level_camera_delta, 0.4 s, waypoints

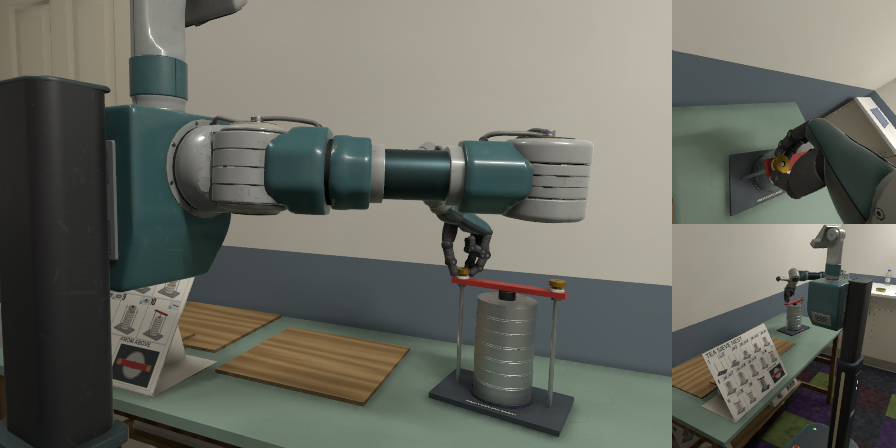R 252 170 901, -1 100 1, 96 1 29, 17, tips 14 28 124, 24 59 125, 7 62 125, -10 40 59, -21 40 54. Base. Camera 416, 0 10 100, 100 -2 0

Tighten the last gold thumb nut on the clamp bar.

R501501499499553501485t504532487i497485494m499483491r500501498l500502497 B500500500
